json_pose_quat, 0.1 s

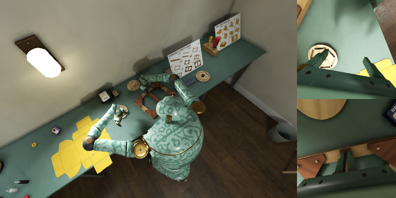R 634 -109 817, 1 -2 -100, 24 -97 2, 8. L 450 253 898, -1 -1 -100, -68 73 0, 108. Base. Camera -109 214 1999, 47 -21 -86, -54 -84 -9
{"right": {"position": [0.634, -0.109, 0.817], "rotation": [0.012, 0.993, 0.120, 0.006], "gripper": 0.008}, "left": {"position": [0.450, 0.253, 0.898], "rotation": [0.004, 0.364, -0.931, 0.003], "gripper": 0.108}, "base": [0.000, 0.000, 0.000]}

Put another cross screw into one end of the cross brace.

{"right": {"gripper": 0.022}}
